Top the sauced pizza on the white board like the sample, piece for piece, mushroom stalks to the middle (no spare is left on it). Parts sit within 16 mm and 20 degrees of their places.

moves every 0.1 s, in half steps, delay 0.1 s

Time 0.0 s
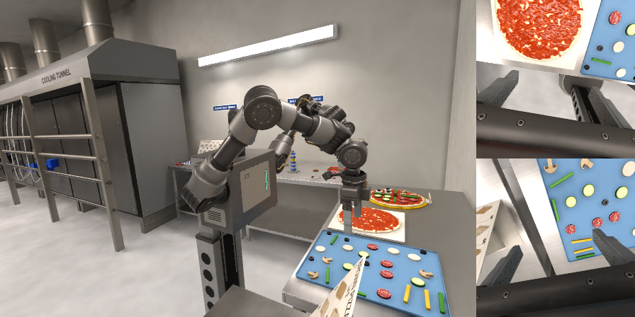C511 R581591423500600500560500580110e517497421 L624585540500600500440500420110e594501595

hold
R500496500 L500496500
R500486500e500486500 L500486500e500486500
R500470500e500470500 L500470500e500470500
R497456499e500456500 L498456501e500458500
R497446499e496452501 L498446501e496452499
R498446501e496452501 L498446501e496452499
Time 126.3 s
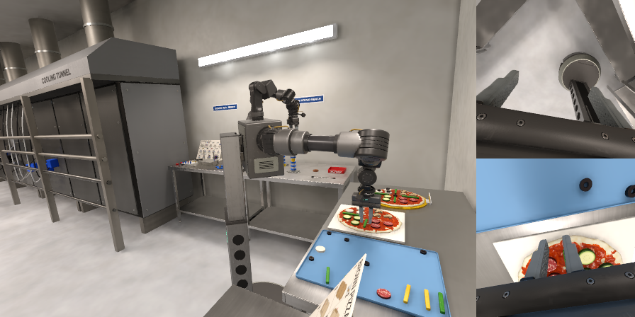C511 R632634502500600500414500552023e609537453 L597553690500600500510500400110e537468709

R429496408499494503500
R426498410501494502500
R423500413500494500500
R419502414500494500500
R418504419
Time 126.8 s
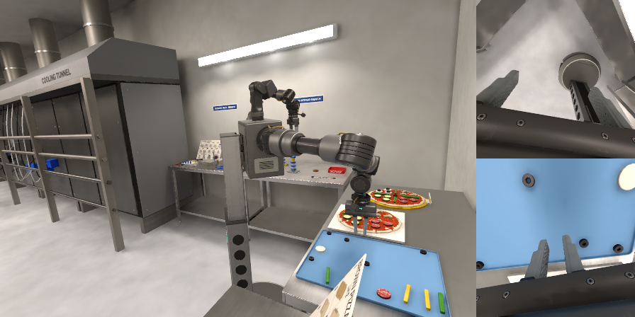C511 R613633479500600500412500547023e585537433 L597553690500600500510500400110e537468709

R415506422500496500500
R413510427498494501500
R409512428498494501500
R408516433500494500500
R407522435500494500500e370508491
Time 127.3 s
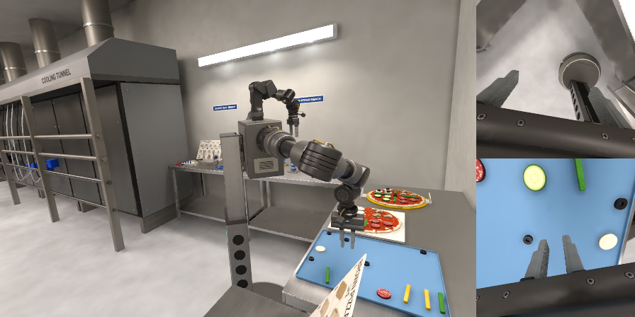C511 R591635459500600500410500543023e552539421 L596553690500600500510500400110e537468709

R412532442500494500500e384512501
R424538453500494500500e404510504
R446540468
R468538482498496501500
R487524492
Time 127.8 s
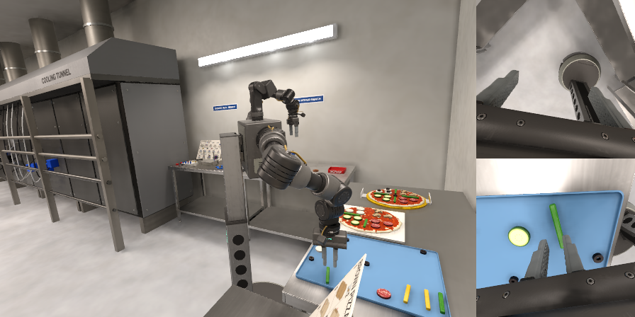C511 R570643446500600500408500538023e526541420 L596553690500600500510500400110e537468709

hold
R502500499
R500500500
hold
R502510499e516490497
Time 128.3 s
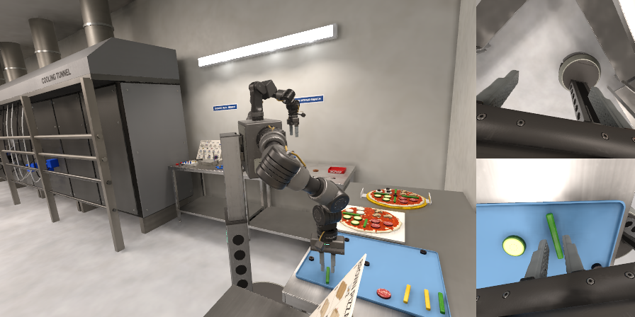C511 R569646445500600500407500537023e525541420 L596553690500600500510500400110e537468709

R504526499500498500500e533490497
R502532499500496500500e535494498
R502522499e525494498
R500510500
hold
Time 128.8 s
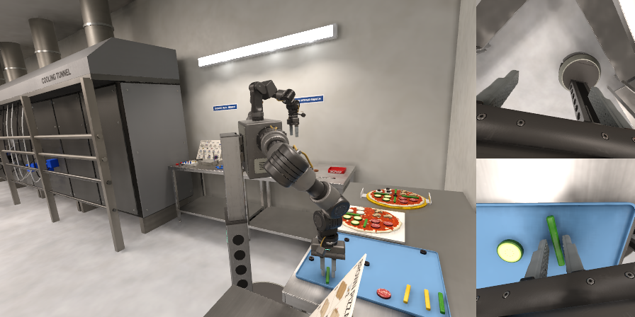C511 R569651445500600500406500535023e532539420 L597553690500600500510500400110e537469709

hold
R500500500500500500486
R500500500
hold
hold
